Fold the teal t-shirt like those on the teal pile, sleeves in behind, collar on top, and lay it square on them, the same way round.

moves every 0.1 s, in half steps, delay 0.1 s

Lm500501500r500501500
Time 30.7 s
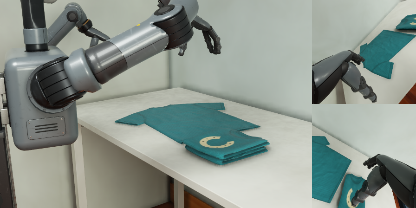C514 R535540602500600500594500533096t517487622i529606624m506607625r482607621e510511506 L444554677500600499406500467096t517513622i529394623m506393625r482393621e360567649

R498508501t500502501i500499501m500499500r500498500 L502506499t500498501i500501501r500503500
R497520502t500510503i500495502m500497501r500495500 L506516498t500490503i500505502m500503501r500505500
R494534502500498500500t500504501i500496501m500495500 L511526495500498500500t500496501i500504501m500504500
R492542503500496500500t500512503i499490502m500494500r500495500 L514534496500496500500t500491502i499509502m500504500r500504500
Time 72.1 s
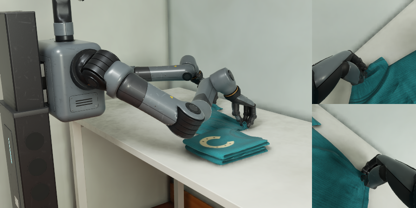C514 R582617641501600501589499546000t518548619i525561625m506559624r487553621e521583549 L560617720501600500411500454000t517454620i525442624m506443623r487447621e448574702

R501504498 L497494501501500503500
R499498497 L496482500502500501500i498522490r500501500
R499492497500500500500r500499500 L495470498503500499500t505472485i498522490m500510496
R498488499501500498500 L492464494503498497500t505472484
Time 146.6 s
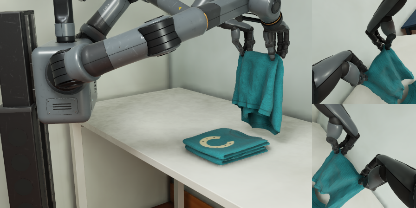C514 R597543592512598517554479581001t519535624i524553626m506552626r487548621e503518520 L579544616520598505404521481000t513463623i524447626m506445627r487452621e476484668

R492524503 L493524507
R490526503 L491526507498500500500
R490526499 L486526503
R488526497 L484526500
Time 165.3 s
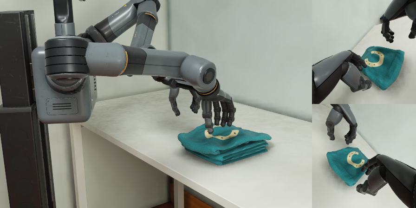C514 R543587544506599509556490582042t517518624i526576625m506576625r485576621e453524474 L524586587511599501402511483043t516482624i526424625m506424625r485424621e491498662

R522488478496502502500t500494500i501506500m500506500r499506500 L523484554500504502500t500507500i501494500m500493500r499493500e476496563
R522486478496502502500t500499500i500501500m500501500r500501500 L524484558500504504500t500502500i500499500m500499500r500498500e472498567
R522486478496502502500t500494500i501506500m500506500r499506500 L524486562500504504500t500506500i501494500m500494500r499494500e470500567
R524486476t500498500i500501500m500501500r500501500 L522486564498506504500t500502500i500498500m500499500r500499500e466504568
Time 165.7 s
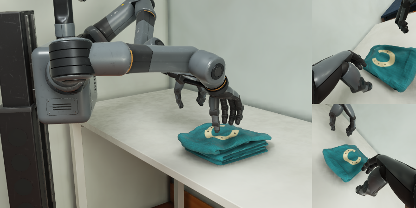C514 R547584539504600506557493582051t517513624i527580625m506581625r484581621e455525474 L529583599508600501401508486052t517487624i527419625m506419625r484419621e486497675

R526488473498502502500t500493500i501506500m500506500r499506500 L522486566500506504500t500507500i501493500m500493500r499494500
R526488473496502502500t500498500i500502500m500502500r500502500 L520486566500506502500t500502500i500498500m500498500r500498500
R526490475496504502500t500493500i501507500m500507500r499507500 L518490567500506502500t500507500i501494500m500493500r499493500
R526490473t500497500i500503500m500503500r500503500e513496505 L517490569500506504500t500502500i500498500m500498500r500497500
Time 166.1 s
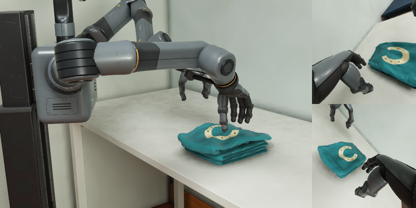C514 R553582534502600504558496581061t517508624i527585625m506585625r484585621e458526475 L533580612506600500401506491062t517492624i527414625m506414625r484414621e478499689

R526490473498502500500t500492500i501508500m500508500r499508500 L517490569500508504500t500507500i501493500m500493500r499493500
R528490473498502500500t500496500i500504500m500504500r500504500 L514490567500508502500t500503500i500497500m500497500r500497499
R526492473496504502500t500492500i501508500m500508500r499508500 L512492567500508502500t500508500i501493500m500492500r499493499e448514545
R526492473t500496500i500504500m500504500r500504500 L512494565500510502500t500504500i500497500m500497500r500497500
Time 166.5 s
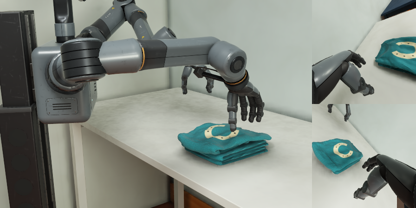C514 R559580528502600502560497580075t516501624i528592625m506592625r483593621e461526476 L536578627504600500400504496074t517498624i528408625m506408625r483408621e468503702

R526492473498504500500t500493499i501507499m500508499r499507500 L510492565500510502500t500508500i501492500m500492500r499492500
R524492476m500505499 L508494564500508502500t500504500i500496500m500496500r500496500
R522494476498502500500t501493499i501506500m500507500r499507500 L508494560502508502500t500507499i501493499m500492499r499493500
R522494476498504502500t501497499i500502500m500502500r500502500 L505496556502510502500t501503499i500497499m500496499
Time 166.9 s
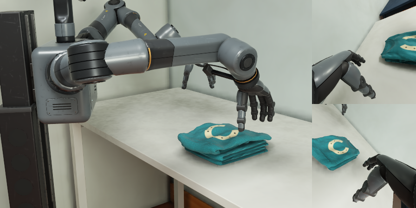C514 R564578522501600501562499579090t516494623i528600624m506600624r483600621e465527477 L538577641502600499400502504090t516506624i528401625m506401625r483401621e457507711

R522496478t501495498i500505499m500506500r499506500 L505496552500510502500t501506498i501494498m500494499r499494500
R518496480500502500500t500499500i500501500m500502500r500502500 L503498550500508502500t500502499i500498499m500497500r500497500
R517496484500502498500t500497499i500503499m500504500r500504500 L502498544500506502500t500503499i500497499m500497500r500497500
R515496487500502500500t500498500 L502498538500506502500t500501500
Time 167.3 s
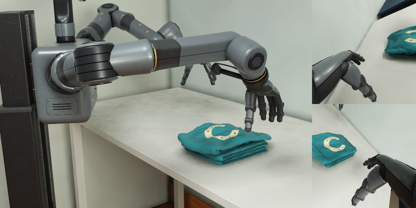C514 R568577518500600500564500577096t517489622i529605624m506605625r482605621e468528478 L539576652501600500401501510096t517512622i529395624m506394624r482394621e449511715

R513498487498502500500 L501498532500506502500m500499500
R511498489 L500498526500504500500
R505500493500502500500 L500498516502502500500
hold
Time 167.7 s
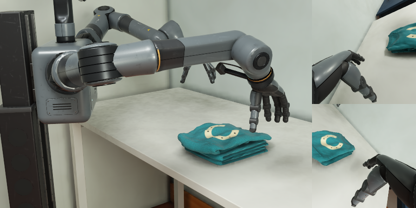C514 R571577515500600500564500576096t517487622i529602625m506607625r482607621e470528479 L540576658500600499401500514096t517512622i529394623m506393624r482393621e444514717

L500500500500500500500
R500500500
hold
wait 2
R496500504t500502501i500502499m500497500r500497500 L499500488500498500500t500498501i500502501m500502500r500503500
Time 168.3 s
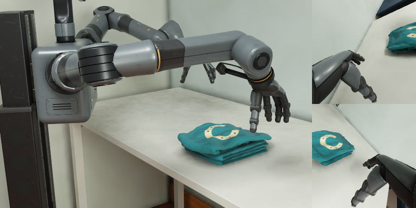C514 R571577515500600500565500576096t517487622i529602625m506607625r482607621e470529479 L540576658500600500401500514096t517513622i529394623m506393624r482393621e443514717

R491500511500498500500t500505502i500499500 L500500478500496500500i500505502m500503500
R487500513i500501500m500499500r500495500 L499500470500494500500t500497501i499506502m500501500r500505500e519484490
R485500515502498498500t500513503i500497501m500498501r500494500 L499500464500494498500t500487503i499511502m500505501r500505500e523482488
R484502520t500504501i500501499m500495500r500497500 L496500458500492498500t500495501i500503500m500505500e527482485
